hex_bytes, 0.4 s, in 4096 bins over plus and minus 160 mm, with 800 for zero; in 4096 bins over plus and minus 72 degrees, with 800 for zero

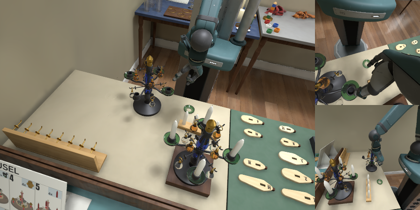R 156 570 681, -53 85 1, 80 50 32, 49, tips 15 3 124, 15 90 125, 6 43 74. Base. Camera 785, 6 73 68, 100 -8 0

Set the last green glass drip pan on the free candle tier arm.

6D2B96A0574176E5317D4800800800800800800800800800800800800
